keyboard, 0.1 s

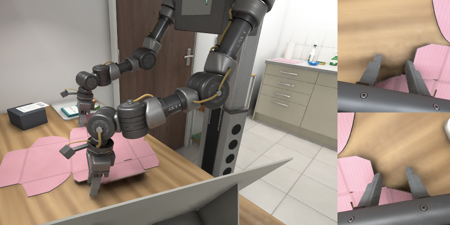R -385 448 842, -19 97 -13, -44 4 90, 44. L -201 448 460, -22 97 -7, -43 -3 90, 44. Base. Camera 468, 2 40 92, 100 -6 0

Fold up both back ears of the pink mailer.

R> d4 r11 s8 L> a4 r12 w8
